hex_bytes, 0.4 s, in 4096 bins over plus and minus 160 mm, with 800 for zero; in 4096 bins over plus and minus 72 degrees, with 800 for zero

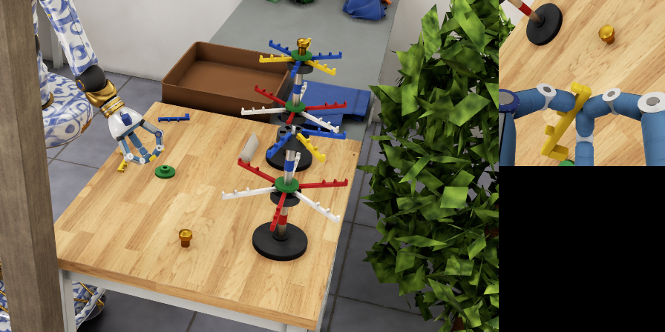R -172 969 1482, 65 68 -34, -73 68 -4, 6, tips 0 -16 133, 7 6 130, -5 6 130. Base. Camera 1132, 4 55 84, 100 -7 0

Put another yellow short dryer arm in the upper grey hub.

96D3F7867A0A9B08C2FFF800800800800800800800800800800800800
